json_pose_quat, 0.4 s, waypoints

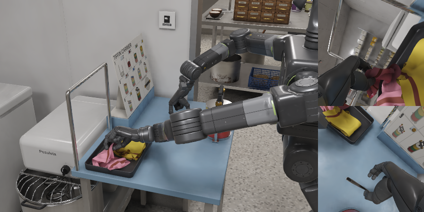R 445 -220 902, -37 0 -93, 93 -1 -37, 39, tips 14 20 124, 24 74 125, 6 74 125, -10 41 66, -22 39 59. L 660 104 900, 60 40 -69, -79 21 -57, 0, tips 15 -41 123, 23 -53 125, 6 -53 125, -10 -43 56, -22 -42 51. Base. Camera 160 1109 1642, 26 -85 -45, -96 -29 0
{"right": {"position": [0.445, -0.220, 0.902], "rotation": [0.133, -0.696, -0.692, 0.134], "gripper": 0.039, "thumb": [0.014, 0.020, 0.124], "index": [0.024, 0.074, 0.125], "middle": [0.006, 0.074, 0.125], "ring": [-0.010, 0.041, 0.066], "little": [-0.022, 0.039, 0.059]}, "left": {"position": [0.660, 0.104, 0.900], "rotation": [0.390, -0.625, 0.674, -0.062], "gripper": 0.000, "thumb": [0.015, -0.041, 0.123], "index": [0.023, -0.053, 0.125], "middle": [0.006, -0.053, 0.125], "ring": [-0.010, -0.043, 0.056], "little": [-0.022, -0.042, 0.051]}, "base": [0.000, 0.000, 0.000]}

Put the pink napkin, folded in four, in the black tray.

{"right": {"thumb": [0.015, 0.020, 0.124], "middle": [0.006, 0.073, 0.125], "ring": [-0.010, 0.041, 0.065], "little": [-0.021, 0.040, 0.058]}, "left": {"position": [0.641, 0.110, 0.884], "rotation": [0.417, -0.614, 0.660, -0.116], "thumb": [0.016, -0.053, 0.119], "index": [0.023, -0.049, 0.123], "middle": [0.006, -0.047, 0.122], "little": [-0.022, -0.041, 0.052]}}
